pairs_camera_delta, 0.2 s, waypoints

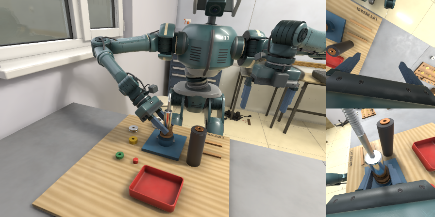R 16 69 670, 68 73 0, -41 38 -83, 41. L 309 -8 563, -7 89 45, 99 10 -5, 110. Base. Camera 456, 7 -89 -45

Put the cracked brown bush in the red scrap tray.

R: position x=+3 y=-36 z=-18 rotation rx=+0.2 ry=-0.3 rz=+0.4 grip=-9 | L: position x=+0 y=+0 z=+0 | base forward=+1 left=+1 turn_left=+0.0
